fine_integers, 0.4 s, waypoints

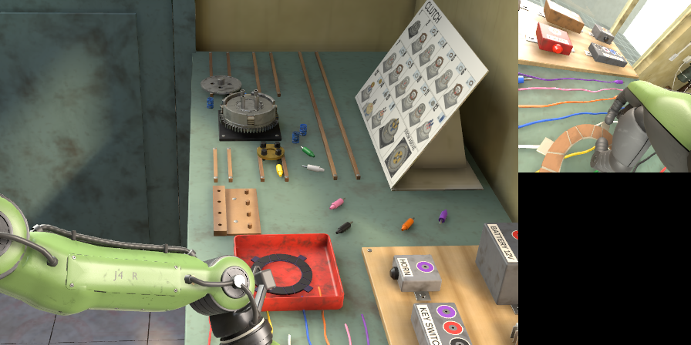R 349 -576 41, 0 -6 -100, 22 -97 6, 14, tips 18 26 107, 18 65 108, 6 45 63, -10 43 56. Base. Camera -63 -1040 814, 51 68 -53, 81 -58 3
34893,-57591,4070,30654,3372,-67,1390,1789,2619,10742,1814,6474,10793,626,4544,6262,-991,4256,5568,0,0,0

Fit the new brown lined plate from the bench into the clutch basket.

34825,-57594,11671,29734,2580,-144,0,1716,3282,10405,1944,5601,10392,628,4555,6264,-987,4214,5596,0,0,-2
